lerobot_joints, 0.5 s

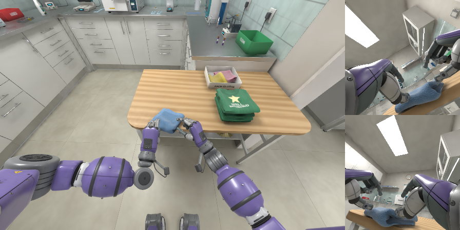R joints 17 19 -22 95 -13 30 47, 460 -31 857, 62 72 -31, 44 1 90, 20, tips 15 23 125, 15 71 126, 7 43 75, -10 40 66. L joints 64 38 -104 108 -70 -88 117, 457 65 855, 88 -13 -45, -46 0 -89, 20, tips 15 -22 124, 16 -71 125, 6 -44 74, -10 -40 66. Torso joints 434. Base. Head 0 52. Camera 161 0 1310, 62 0 -78, 0 -100 0
{"right_j1.pos": 16.6, "right_j2.pos": 19.2, "right_j3.pos": -22.2, "right_j4.pos": 95.4, "right_j5.pos": -13.1, "right_j6.pos": 30.4, "right_j7.pos": 47.4, "right_grip.pos": 21, "right_thumb_x.pos": 14.9, "right_thumb_y.pos": 22.5, "right_thumb_z.pos": 124.5, "right_index_x.pos": 15.2, "right_index_y.pos": 71.1, "right_index_z.pos": 125.8, "right_middle_x.pos": 6.6, "right_middle_y.pos": 43.4, "right_middle_z.pos": 74.6, "right_ring_x.pos": -10.0, "right_ring_y.pos": 40.2, "right_ring_z.pos": 65.6, "left_j1.pos": 63.7, "left_j2.pos": 37.6, "left_j3.pos": -104.1, "left_j4.pos": 108.2, "left_j5.pos": -70.4, "left_j6.pos": -87.7, "left_j7.pos": 117.2, "left_grip.pos": 21, "left_thumb_x.pos": 15.0, "left_thumb_y.pos": -22.2, "left_thumb_z.pos": 124.2, "left_index_x.pos": 15.6, "left_index_y.pos": -71.0, "left_index_z.pos": 125.5, "left_middle_x.pos": 6.3, "left_middle_y.pos": -43.6, "left_middle_z.pos": 74.4, "left_ring_x.pos": -10.3, "left_ring_y.pos": -40.4, "left_ring_z.pos": 65.7, "t1.pos": 434.1, "forward.pos": 0.0, "left.pos": 0.0, "turn_left.pos": 0.0, "pan.pos": -0.1, "tilt.pos": 51.7}

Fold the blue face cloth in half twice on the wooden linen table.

{"right_j1.pos": 18.3, "right_j2.pos": 31.3, "right_j3.pos": -27.8, "right_j4.pos": 113.0, "right_j5.pos": -11.4, "right_j6.pos": 4.8, "right_j7.pos": 56.0, "right_grip.pos": 21, "right_thumb_x.pos": 15.2, "right_thumb_y.pos": 23.1, "right_thumb_z.pos": 124.5, "right_index_x.pos": 15.0, "right_index_y.pos": 70.6, "right_index_z.pos": 125.8, "right_middle_x.pos": 6.5, "right_middle_y.pos": 43.6, "right_middle_z.pos": 73.8, "right_ring_x.pos": -10.0, "right_ring_y.pos": 40.9, "right_ring_z.pos": 65.3, "left_j1.pos": 68.5, "left_j2.pos": 43.4, "left_j3.pos": -101.9, "left_j4.pos": 123.2, "left_j5.pos": -55.4, "left_j6.pos": -83.5, "left_j7.pos": 109.0, "left_grip.pos": 21, "left_thumb_x.pos": 15.2, "left_thumb_y.pos": -22.9, "left_thumb_z.pos": 124.3, "left_index_x.pos": 15.5, "left_index_y.pos": -71.1, "left_index_z.pos": 125.4, "left_middle_x.pos": 6.2, "left_middle_y.pos": -43.5, "left_middle_z.pos": 74.4, "left_ring_x.pos": -10.3, "left_ring_y.pos": -40.7, "left_ring_z.pos": 65.0, "t1.pos": 434.3, "forward.pos": 0.1, "left.pos": 0.0, "turn_left.pos": 0.0, "pan.pos": -0.1, "tilt.pos": 51.7}
